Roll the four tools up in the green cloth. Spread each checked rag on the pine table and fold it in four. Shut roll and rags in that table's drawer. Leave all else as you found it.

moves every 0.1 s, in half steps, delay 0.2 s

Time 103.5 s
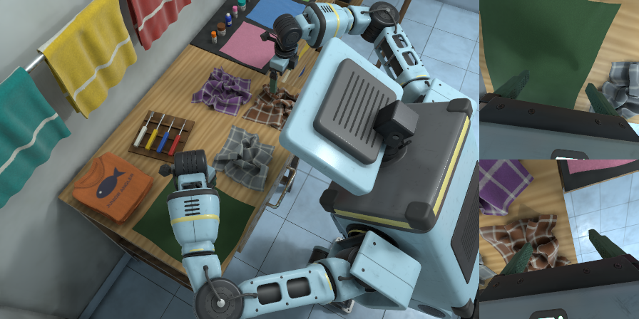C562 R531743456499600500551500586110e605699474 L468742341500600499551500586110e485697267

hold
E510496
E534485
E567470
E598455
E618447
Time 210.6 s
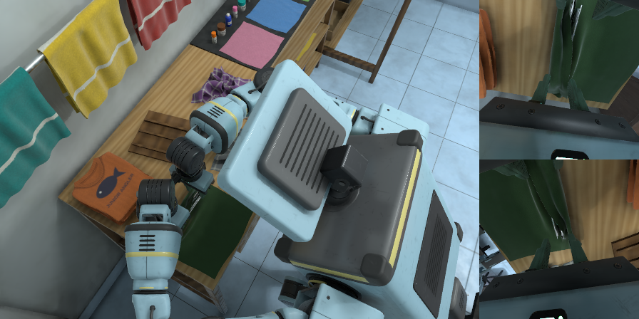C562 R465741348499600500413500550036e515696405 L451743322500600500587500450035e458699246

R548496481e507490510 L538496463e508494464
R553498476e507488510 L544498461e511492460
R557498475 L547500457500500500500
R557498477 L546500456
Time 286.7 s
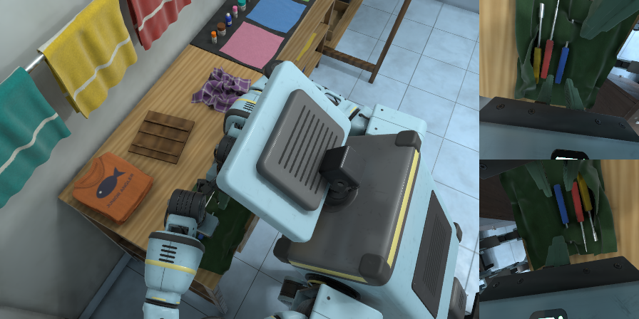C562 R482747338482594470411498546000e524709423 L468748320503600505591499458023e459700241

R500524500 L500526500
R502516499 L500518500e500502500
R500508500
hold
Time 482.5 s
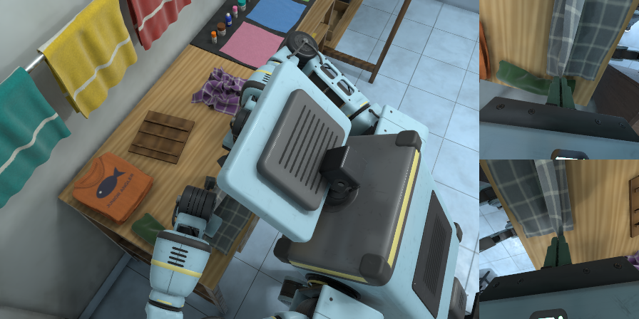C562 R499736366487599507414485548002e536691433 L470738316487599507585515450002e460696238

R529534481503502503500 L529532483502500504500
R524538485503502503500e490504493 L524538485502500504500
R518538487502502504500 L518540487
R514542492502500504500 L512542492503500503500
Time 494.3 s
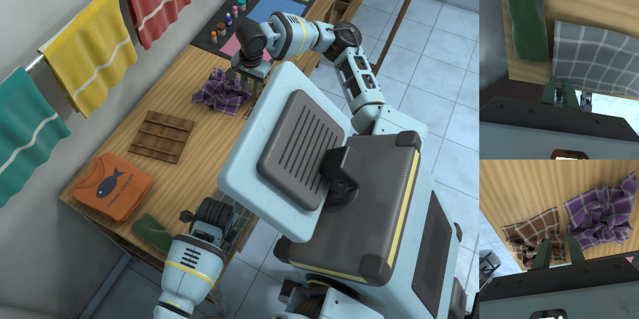C562 R504729433500600500414500550031e573700454 L483745313500600500551500586014e461689241

L533500588500500500504
L535502594
L536502596502500499504
L535500594
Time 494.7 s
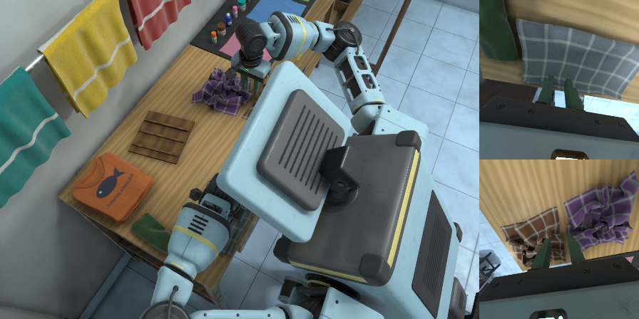C562 R504729433500600500414500550031e573700454 L490745331500600499551500586022e460686263

L534500590501500502504e523492595
L529502581e526490583
L524502568502500499504
L517502549
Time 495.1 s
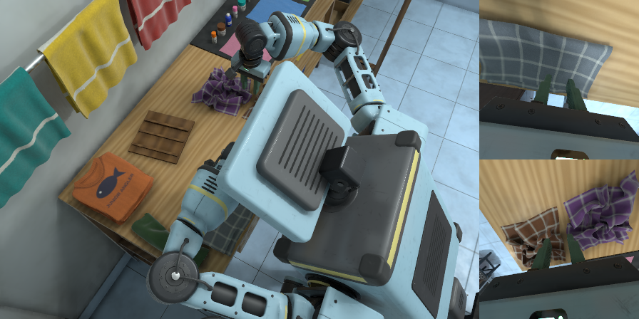C562 R504729433500600500414500550031e573700454 L498746353500600499551501586030e465685284

L511504530
L505510515
L500518504
L500528500
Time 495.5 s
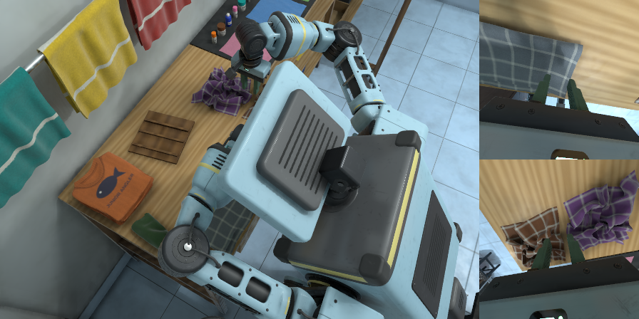C562 R504729433500600500414500550031e573700454 L500747361500600500551500586034e467686291

L500532500
L500528500
L500522500
hold
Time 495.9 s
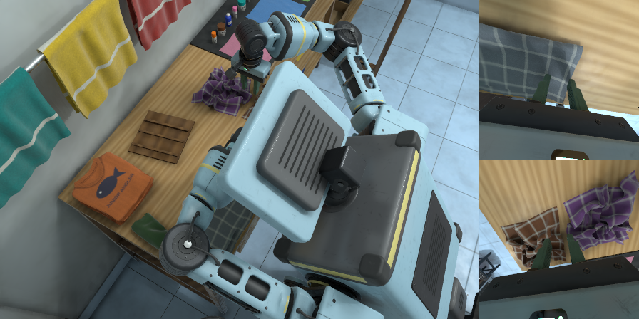C562 R504729433500600500414500550031e573700454 L500753361500600500551500586034e467689292

hold
hold
L498506496498500501496
L495506494
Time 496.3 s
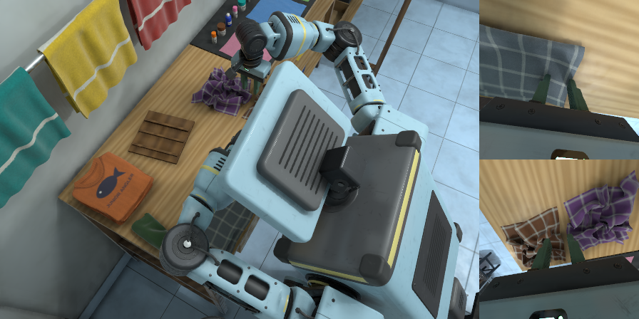C562 R504729433500600500414500550031e573700454 L500754361500600500551500586034e466690292

L494506492500500500496
L494506492
L496506491498500501496
L496506491
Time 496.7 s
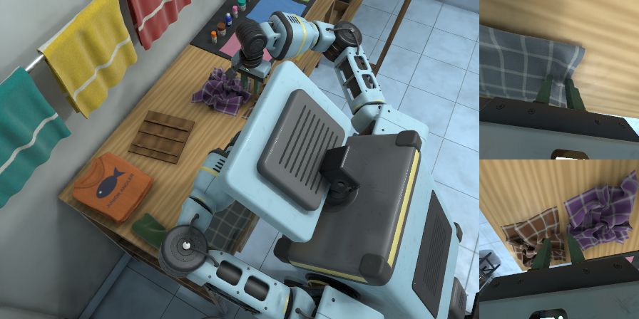C562 R504729433500600500414500550031e573700454 L500754360500600501551499586023e466690291

L497506493498500501496
L495506494
L495506494498500501496
L495506494
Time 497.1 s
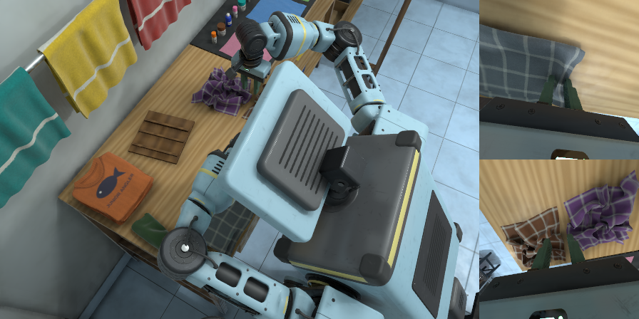C562 R504729433500600500414500550031e573700454 L499754359500600501551499586019e465690290

L497506493498500501496
hold
L498506496500500500497
L498506496
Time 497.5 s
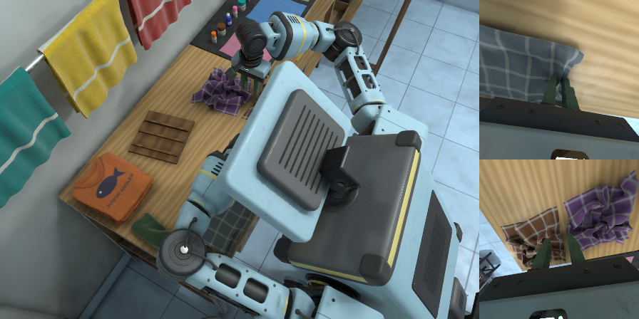C562 R504729433500600500414500550031e573700454 L499754358500600501551500586008e465690289

L498506496497500499497
L498506496
L499506498498500501504
L499506498498500501497e502492499
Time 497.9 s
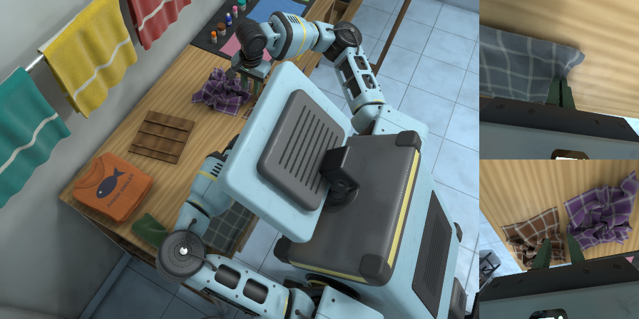C562 R504729433500600500414500550031e573700454 L499754358500600500551500586003e465690289

Le502492499
L499506498500500500500
hold
hold
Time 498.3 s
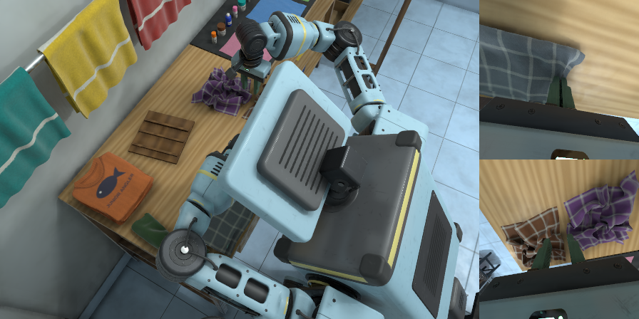C562 R504729433500600500414500550031e573700454 L499754357500600501551499586002e465689289

L499504498498500501506
L499502498
hold
hold
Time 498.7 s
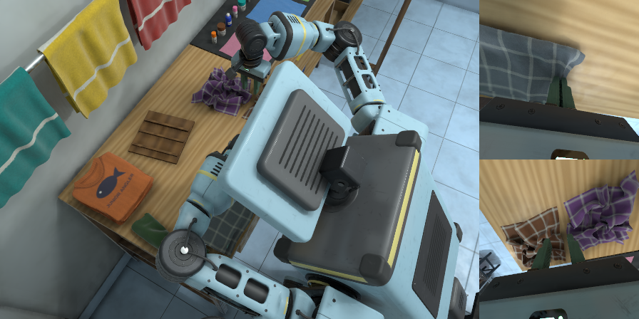C562 R504729433500600500414500550031e573700454 L498754357500600500551500586002e465689289

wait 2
L500502500500500500510
L500504500500500500504
hold
L501502502500500500504
L503502503500500500514
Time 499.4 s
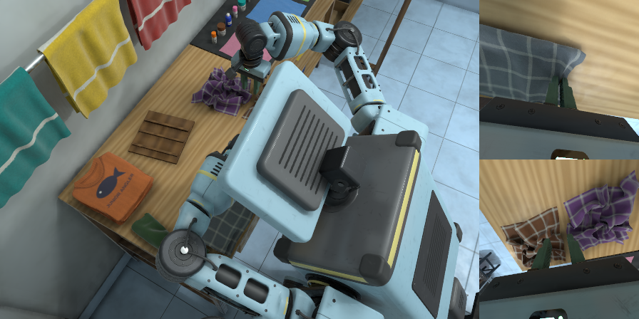C562 R504729433500600500414500550031e573700454 L498754357500600500551500586003e465689289

L505504506
L506502508500500500507
L507502510
L507504510499500498507
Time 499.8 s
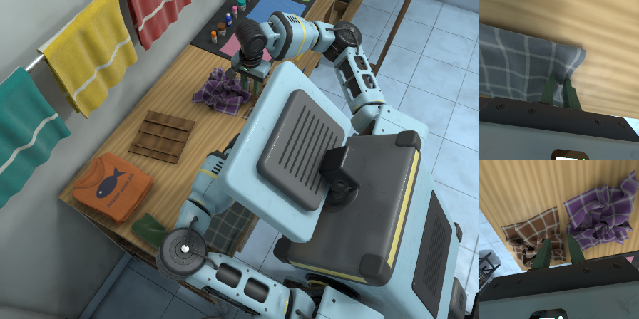C562 R504729433500600500414500550031e573700454 L499754359500600500551500586024e466689290

L507502510
L506502508500500500507
L505504506
L501498502500500500510
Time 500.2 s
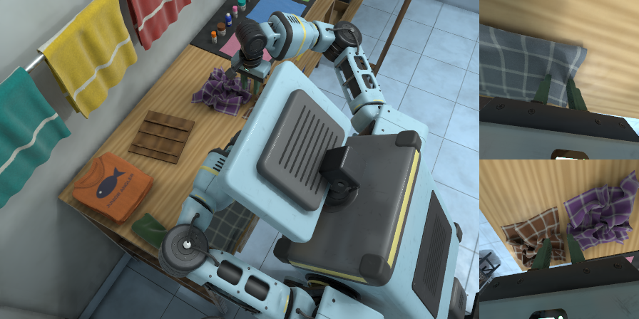C562 R504729433500600500414500550031e573700454 L500754361500600500550500586037e467689292

L498492496
L494482492500500500509
L492470488
R500500500 L492472488
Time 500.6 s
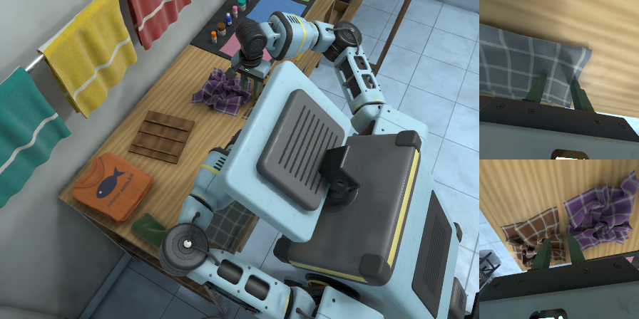C562 R504729433500600500414500550031e573700454 L500751360500600500550500586056e466688291

hold
hold
hold
hold
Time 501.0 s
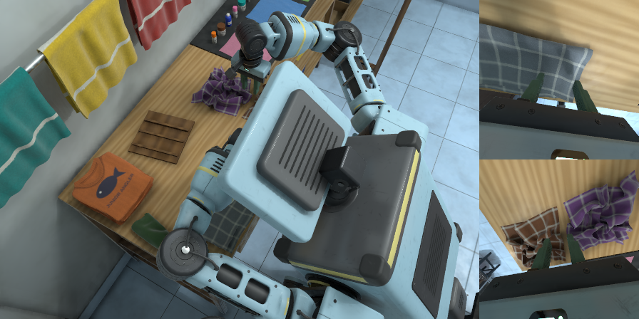C562 R504729433500600500414500550031e573700454 L499749359500600500550500586056e466687289

L503506503
L505514506
L504520509
L505524511
L507522510
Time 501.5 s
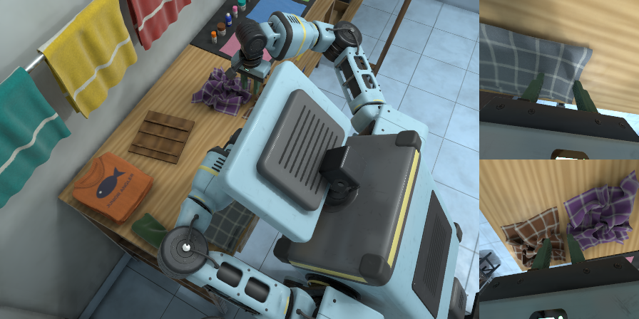C562 R504729433500600500414500550031e573700454 L500752360500600500550500586056e466688291

L506516508502500499500
L502508504
L500506500500500500497
L500506500500500500509
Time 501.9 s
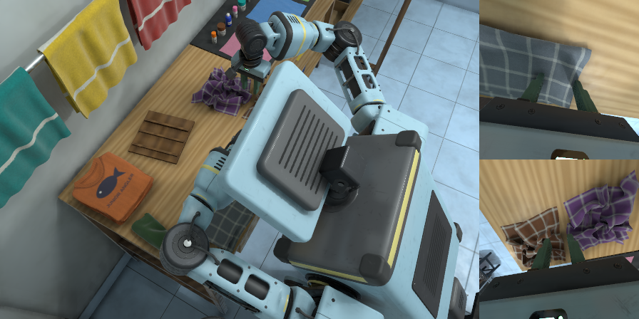C562 R504729433500600500414500550031e573700454 L501754361500600501551499586056e466690292

hold
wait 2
L498506496500500500495
L498506495
L494506492
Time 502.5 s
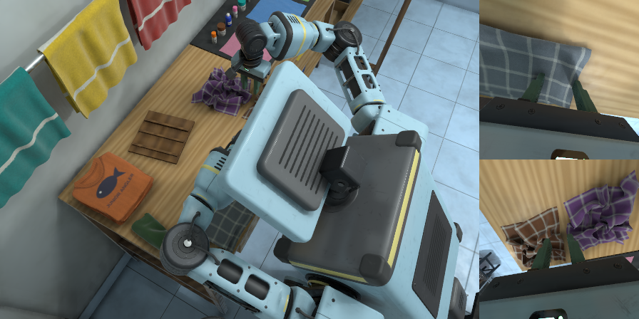C562 R504729433500600500414500550031e573700454 L501754361500600501551499586055e466690292

L493506490
L493506490
L494506492
L497506493499500498495
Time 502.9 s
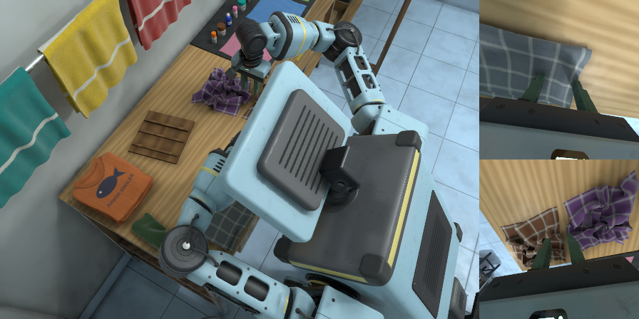C562 R504729433500600500414500550031e573700454 L500754360500600501551499586050e466690291

L496506491
L494506492500500500495
L493506490
L494506492500500500495e498494490
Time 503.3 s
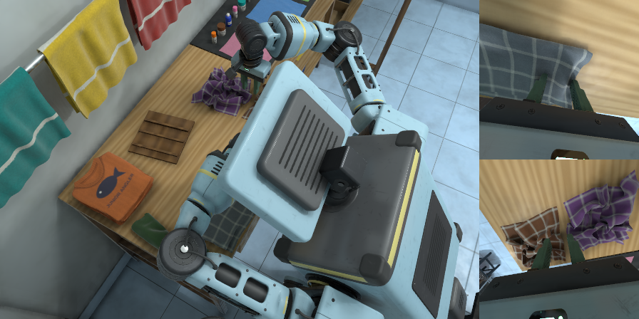C562 R504729433500600500414500550031e573700454 L499754358501600501551499586040e465690289

L494508492
L493508490498500501495
L492506488
L496506491500500500495
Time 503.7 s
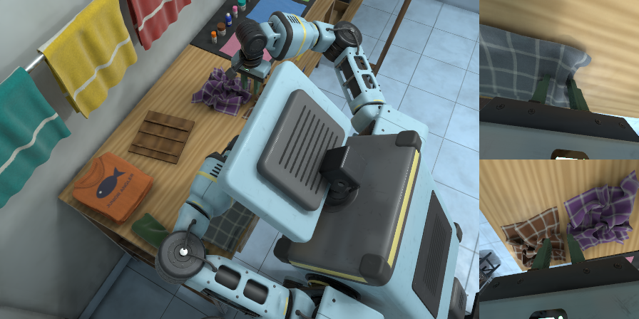C562 R504729433500600500414500550031e573700454 L498754357500600501551499586030e465689288

hold
L499504498499500498495
hold
L499504498498500501495
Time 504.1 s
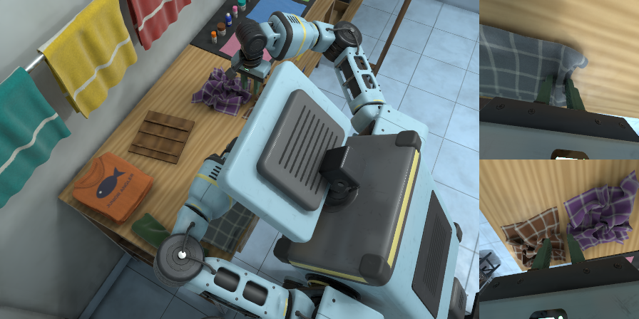C562 R504729433500600500414500550031e573700454 L498754356501600501550498586021e464689286

hold
L500504500500500500495
hold
L499504498500500500497
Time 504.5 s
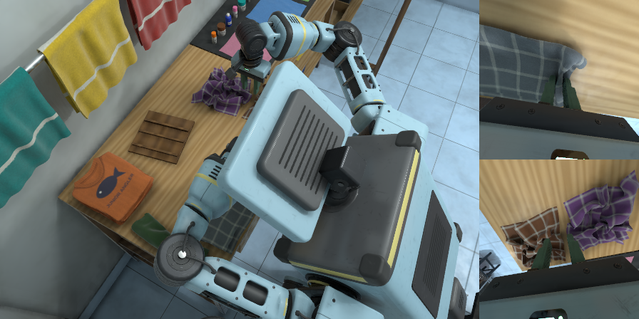C562 R504729433500600500414500550031e573700454 L497754356500600501550499586011e464689287

hold
L500504500500500500497
hold
hold
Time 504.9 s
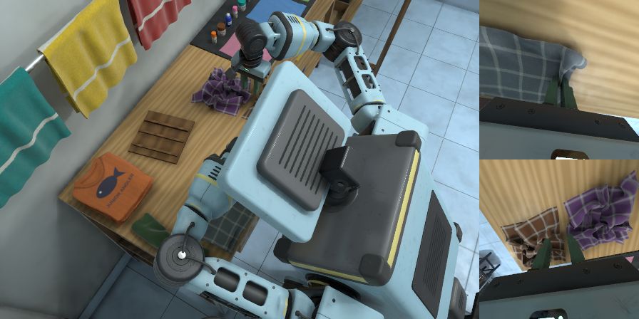C562 R504729433500600500414500550031e573700454 L497754356500600501550499586003e464689286

hold
L500502500
L499488498502502499500
L498474495503502497500
L495466489505500496500
L491466484507500497497
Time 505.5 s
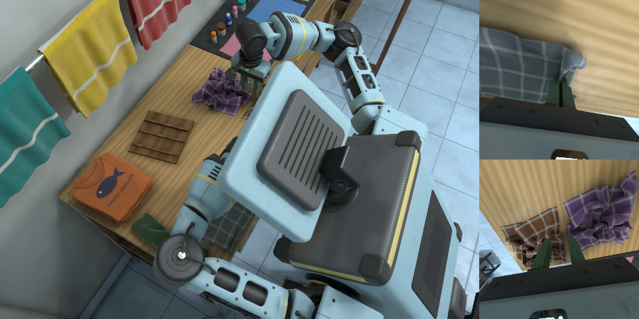C562 R504729433500600500414500550031e573700454 L497752356501600502551498586003e464688285

L489470481507500497500
L488472477505500496500
L484474474505500496505
L483478471507500497500
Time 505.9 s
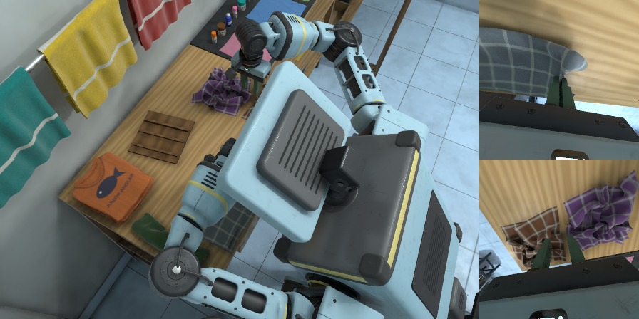C562 R504729433500600500414500550031e573700454 L495744351504600507551492586003e462687277

L481480467507500497500
L480484465505500496500e493500444
L480490465505500496500e495500445
L481492467505500498500
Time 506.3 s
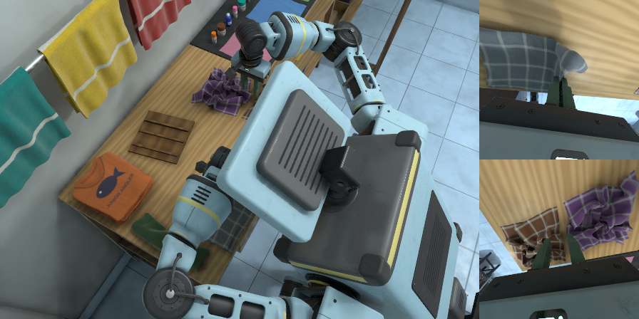C562 R504729433500600500414500550031e573700454 L491740344507599512550486585003e460687265

L488496477504500498500
hold
hold
hold
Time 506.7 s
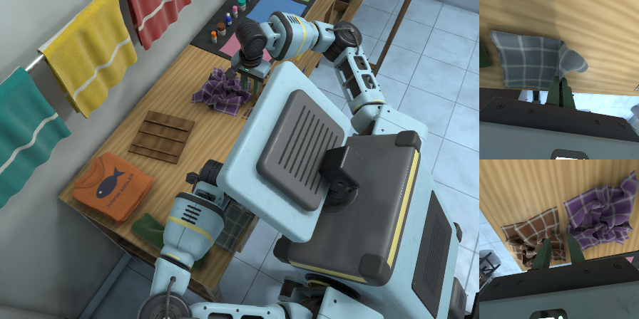C562 R504729433500600500414500550031e573700454 L488739339509599515550483585003e460688258

hold
L491498484506500495500
L482496469512500492500
L477502462514500492500
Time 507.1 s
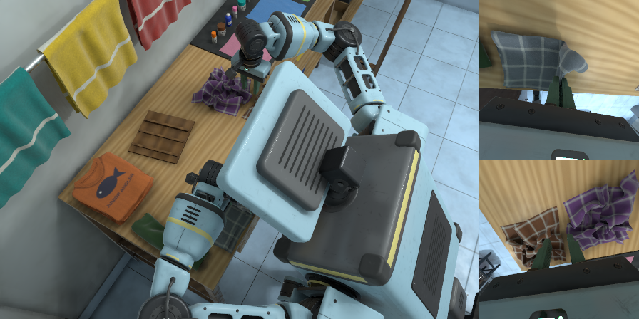C562 R504729433500600500414500550031e573700454 L488739339509598515550482585003e459689256

L477508464512500492500
L481512467512500492500
L482516469512500492500
L483520472514500492500
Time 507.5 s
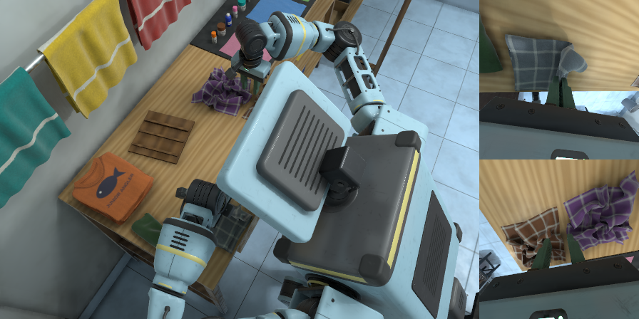C562 R504729433500600500414500550031e573700454 L483740330516595526549470582003e460695241

L487524475514500492500
L489526481512500492500
L491528484512500492500e513526459
L493530490514500492500e513524461
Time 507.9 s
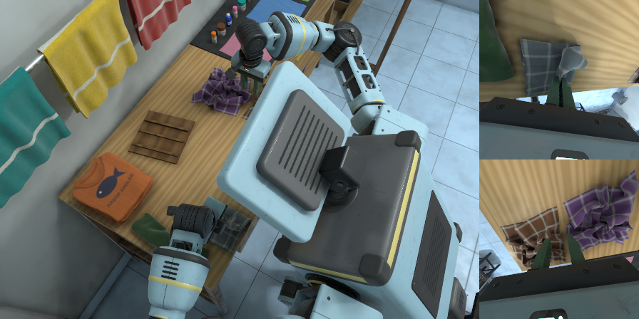C562 R504729433500600500414500550031e573700454 L480744325521592534547460579003e462703229

L495530494512500492500
L497518497507500497500
hold
hold
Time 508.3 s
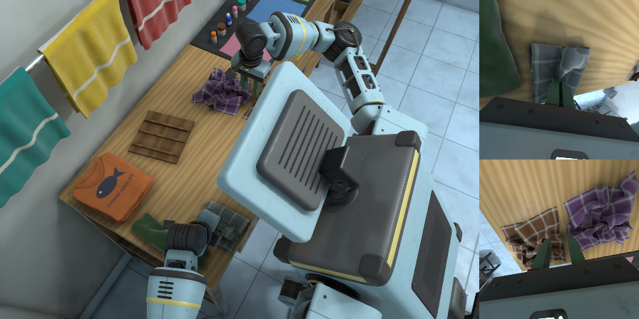C562 R504729433500600500414500550031e573701454 L479751323526587543544450575003e464708223

hold
L505498506500500500516
L508494512500500500533
L508490514
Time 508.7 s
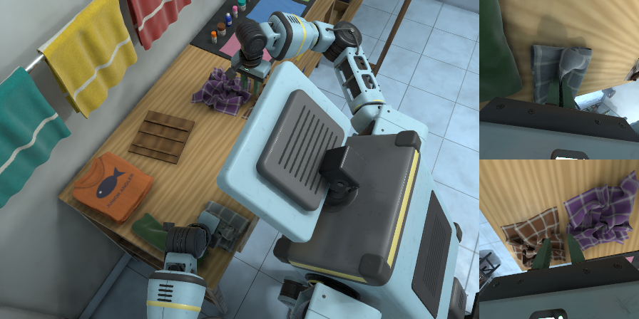C562 R504729433500600500414500550031e573701454 L479750324525587543544450575010e464708223

L507488510
L501486502496500502500
L493482490491500504500
L489478481490500507500
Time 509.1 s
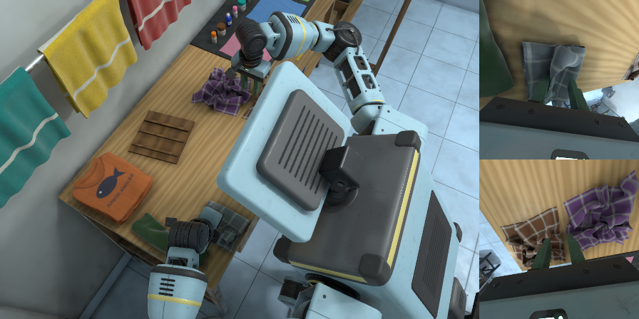C562 R504729433500600500414500550031e573701454 L480748326525587542545451575036e463706226

L488476477490500507500
L489478481489500505500
L492478486488498508500
L500482500482500513500
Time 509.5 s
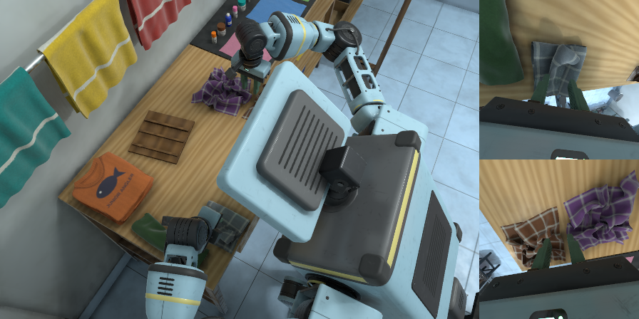C562 R504729433500600500414500550031e573701454 L478743321521591535547460579036e463702226

L508484514476500515500
L514486527472500517500
L519486533471500517500e489444594
L517490529470500516500e498444593
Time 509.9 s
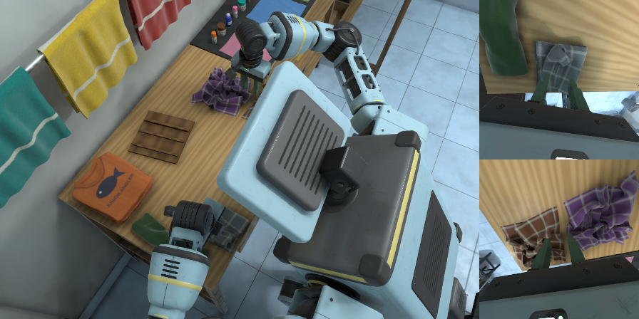C562 R504729433500600500414500550031e573701454 L480739325509598516550482585036e461694238

L513492520472500515500e503456580
L507496510484500509500
L502498504495500504500
hold
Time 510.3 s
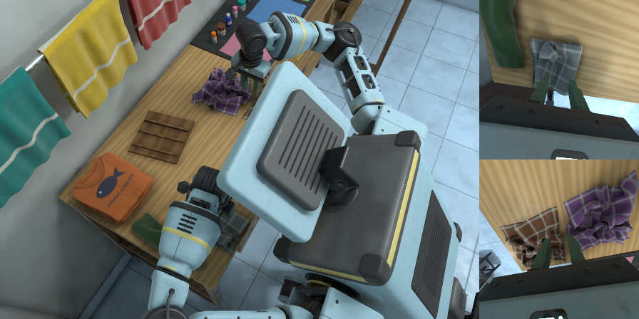C562 R504729433500600500414500550031e573701454 L482737328500600500551500586036e461685254

L500500500
L500500500500502500500
L500502500500514500500
L500502500500528500503
L500502500500534500500
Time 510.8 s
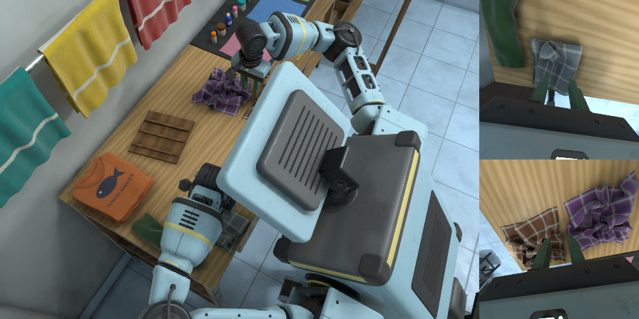C562 R504729433500600500414500550031e573701454 L482738328500600500554500584036e461685255

L501502502500534500500
L501502502500534500500
L501502502500534500503
L501502502500534500500
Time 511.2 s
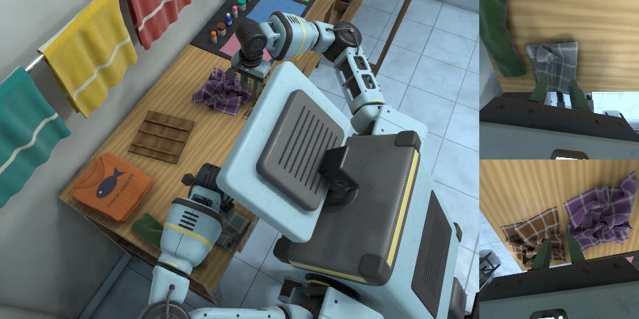C562 R504729433500600500414500550031e573701454 L482738328500600500572500569039e460688255

L501504502500534500500
L502504504500534500500e499502503
L502504504500534500503
L501504502500534500500
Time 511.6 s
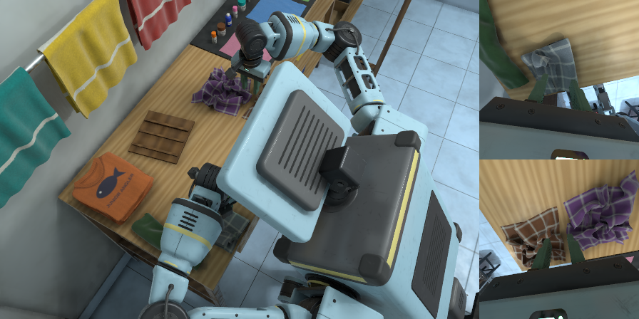C562 R504729433500600500414500550031e573701454 L482739329500600500588500548042e459689256

L501506502500534500500
L501508502500534500500
L503508503500534500503
L502506504500534500500
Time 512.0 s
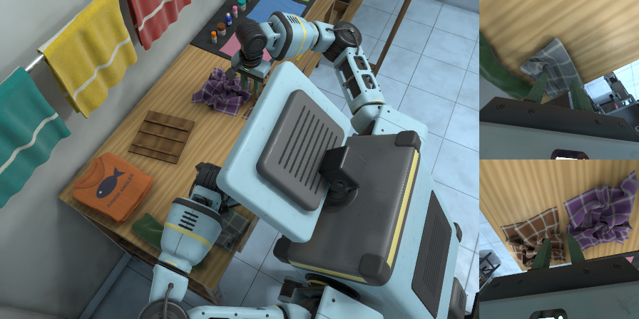C562 R504729433500600500414500550031e573701454 L482740330500600500597500524045e459691257

L502506504500534500500
L501508502500532500500
L501508502500532500503e498506501
L501508502500534500500e499504503
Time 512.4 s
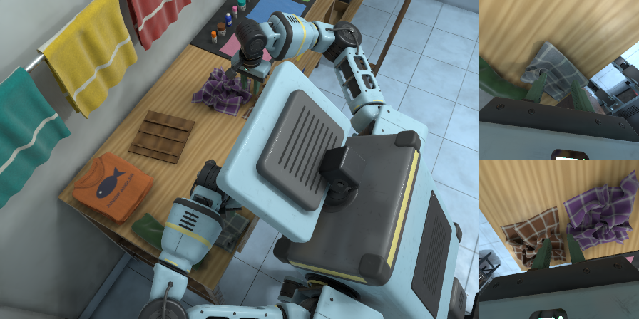C562 R504729433500600500414500550031e573701454 L483741330500600500600500495048e458694258

L501510502500534500500e500504504
L501510502500534500500e497506503
L501510502501534502503e498514505
L501510502501534502500e497514503
